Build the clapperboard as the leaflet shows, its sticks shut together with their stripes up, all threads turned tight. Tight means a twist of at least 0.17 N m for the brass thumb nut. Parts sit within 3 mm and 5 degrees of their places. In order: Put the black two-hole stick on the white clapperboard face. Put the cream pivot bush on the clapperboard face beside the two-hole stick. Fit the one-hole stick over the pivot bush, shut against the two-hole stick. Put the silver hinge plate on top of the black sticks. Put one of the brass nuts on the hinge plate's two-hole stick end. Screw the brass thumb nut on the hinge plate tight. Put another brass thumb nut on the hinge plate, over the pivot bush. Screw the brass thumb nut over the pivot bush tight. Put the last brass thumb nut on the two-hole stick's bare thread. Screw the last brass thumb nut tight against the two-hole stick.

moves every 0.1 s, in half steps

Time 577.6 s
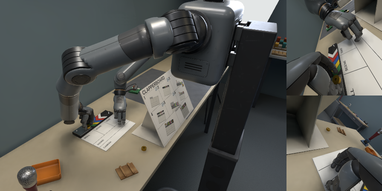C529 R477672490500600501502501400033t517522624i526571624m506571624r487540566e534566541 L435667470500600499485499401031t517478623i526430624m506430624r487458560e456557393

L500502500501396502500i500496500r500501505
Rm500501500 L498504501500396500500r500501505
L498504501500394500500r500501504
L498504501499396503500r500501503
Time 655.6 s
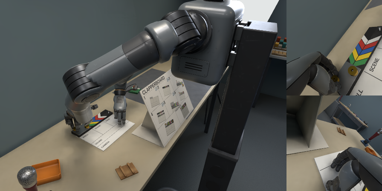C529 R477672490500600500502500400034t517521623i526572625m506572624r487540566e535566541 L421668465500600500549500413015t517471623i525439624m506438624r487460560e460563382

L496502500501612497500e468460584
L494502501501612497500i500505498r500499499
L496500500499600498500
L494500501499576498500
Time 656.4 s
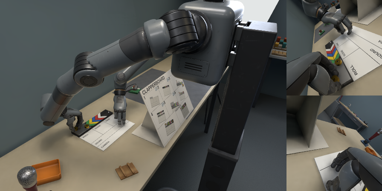C529 R477672490500600500502500400034t517522623i526573624m506572624r487540566e535566541 L421668464500600500452500412016t517471623i525439624m506438624r487458557e459564405

L498500504500498500500t500488497i500504499m500507498r500499500
Ri500500501 L498498504500494500500t500496499i500501500m500502499r500499500
L498498504500484500500t500501500i500499500m500499500r500501500
L498496504500472500500t500501500i500499500r500501500
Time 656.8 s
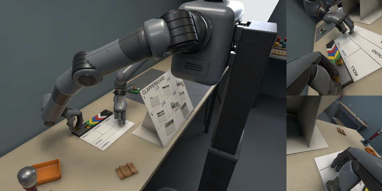C529 R477672490500600500502500400034t517521623i526572625m506572624r487540566e535566541 L421668464500600500457500410018t517472624i525439624m506438625r486457557e458562403

Rt501500501 L497496502500450500500t500501500i500498500m500498500
Ri500501500 L497496502500430500500t500501500i500497500m500498500
L499498503500410500500t500505500i501493500m500493500r500500502
L499500503498394501500t500506500i501492500m500492500r500501505
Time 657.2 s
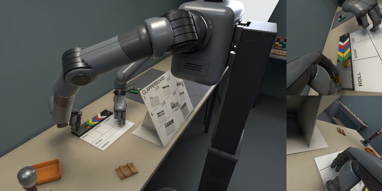C529 R477672490500600500502500400034t517522624i526572625m506572624r487540566e535566541 L420667465501600500505500400024t517475624i525435624m506435625r487458557e456557391

L499502503498388501500r500502506
L497502502498388501500t500501500r500501506
Ri500500499 L496502500499388503500i500498501r500500505
L496502500499386503500e539568506
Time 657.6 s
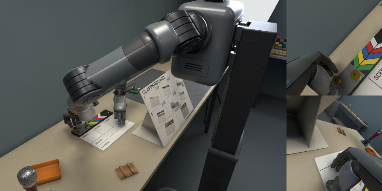C529 R477672490500600501502501400034t517522624i526572625m506572624r487540566e535566541 L420666465501600500578499437034t517479624i526429624m506428625r487460564e463567379

L496504500498386501500i500499500r500500502
Rt500499500 L497504502497386502500r500500501
Ri500500501 L500506500497386502500e527552577
L500504500498386501500
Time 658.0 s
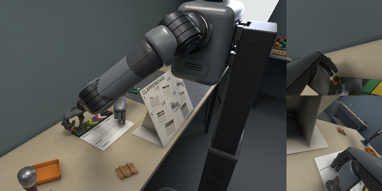C529 R477672490500600501502501400034t517522624i526572624m506572624r487540566e534566541 L420666465501600501599499517034t517478624i526428624m506428625r487460566e469579390

L498504501498386501500
L502506499497390502500
Rt500499500 L503508501496412500500e526502602
L503506501497440499500
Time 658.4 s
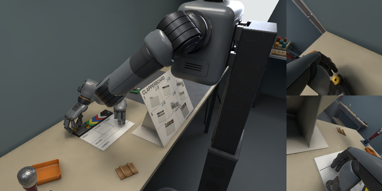C529 R477672490500600500502500400034t517522624i526572625m506572624r487540566e535566541 L420667464500600500559500581034t517478624i526428624m506428625r487460566e476584412

L500504500498468501500
hold
L498502501500498500500
hold
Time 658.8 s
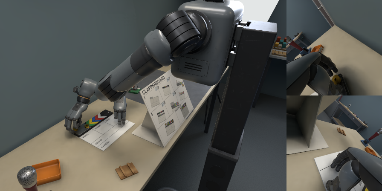C529 R477672490500600500502500400034t517521623i526572625m506572624r487540566e535567541 L420667464500600500546500589034t517478624i526428624m506428625r487460566e477583417

Rt500499500i500500499
hold
hold
Lt500494500i500504500m500505500
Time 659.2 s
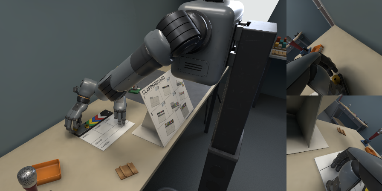C529 R477672490500600500502500400034t517522623i526572624m506572624r487540566e535566541 L420667464500600500546500589034t517478624i526428624m506428625r487460566e477583417

Ri500500501
Lt500494500i500504500m500505500
Lt500495500i500504500m500506500
Lt500500499i500504500m500505500
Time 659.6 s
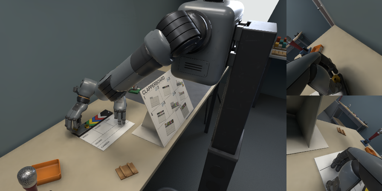C529 R477672490500600500502500400034t517521623i526571625m506572624r487540566e535567541 L420667464500600500546500589023t517473624i525432624m506434625r487460566e477583417

Rt501500501 Lt500501500i500504500m500506500
Ri500501500 Li500504500m500503500
Li500504500m500500499
Li500504500
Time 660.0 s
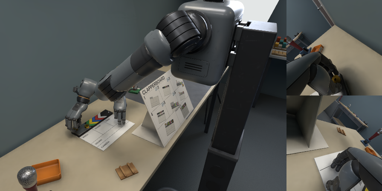C529 R477672490500600500502500400034t517522624i526572625m506572624r487540566e535566541 L420667464500600500546500589020t517474624i525437625m506438625r487460566e477583417

Lt500498499i500501500m500502499
Lt500492498i500502499m500505499
Lt501487497i500504498m500507498r500500497
Li500505498
L498502501r500500497
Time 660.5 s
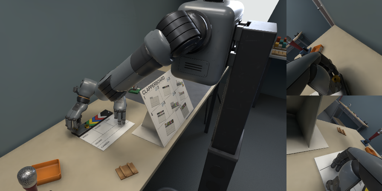C529 R477672490500600501502501400034t517522624i526572625m506572624r487540566e534566541 L420668464500600500546500589017t517472623i525438624m506438625r487460564e477583417

Lm500506498r500500497
Lr500500497
L498504501500508500500
L498504501500522500500r500500497
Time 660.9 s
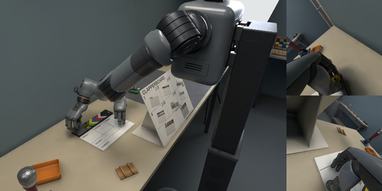C529 R477672490500600501502501400034t517522624i526572625m506572624r487540566e534566541 L420668464500600500550500586017t517472623i525438624m506438625r487460561e477583417

Rt500499500 L498502501500542500500t501489497i500506498
L498504501499562498500t501487496m500507497r500499497
Rt500498500 L498504501501582497500t501486496i499507498m500508497e475492414
L498504501502598499500t501485496
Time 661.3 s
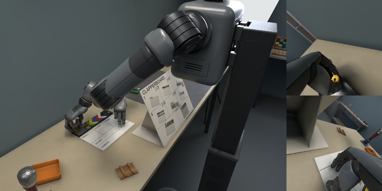C529 R477672490500600500502500400034t517522623i526572625m506572624r487540566e535566541 L420668465500600500586500551017t517472623i525438624m506439624r487459558e473584403

L499504503502610499500m500508497r500499499e469466402
Rt500499501 L501504502502614499500
L501504502502614499500
L501504502501614497500e471446443
